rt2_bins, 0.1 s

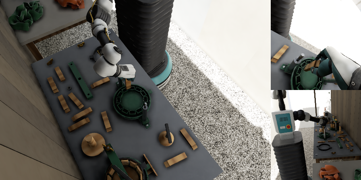R 396 -541 187, -1 3 -100, 32 95 2, 13, tips 16 28 124, 15 66 125, 6 45 63, -10 43 56, -22 42 51. Base. Camera 852 -901 1104, -36 33 -87, 69 73 -1

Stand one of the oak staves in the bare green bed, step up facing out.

0 124 126 124 129 128 134 255 128 128 128 128 128 128 128 128 128 128 128 128 128 128 128 128 128 128
